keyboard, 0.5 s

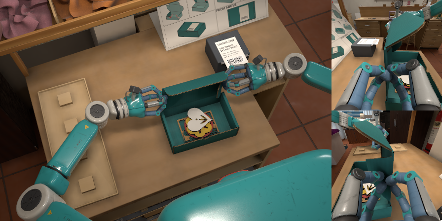R 155 1027 610, -97 19 -15, 3 70 71, 20, tips 0 -15 119, 7 0 113, 0 18 117, -9 0 116. L -28 1021 562, 91 19 38, 40 -69 -60, 5, tips 0 8 115, -2 0 106, 0 -10 116, -10 0 115. Base. Camera 1168, -2 89 45, 100 2 0

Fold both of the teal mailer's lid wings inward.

R> a3 w3 x20 thumb 0 3 -2 index -5 0 -3 middle 0 -5 -3 ring 5 0 -3 L> d1 r1 w3 x5 ring 1 0 0
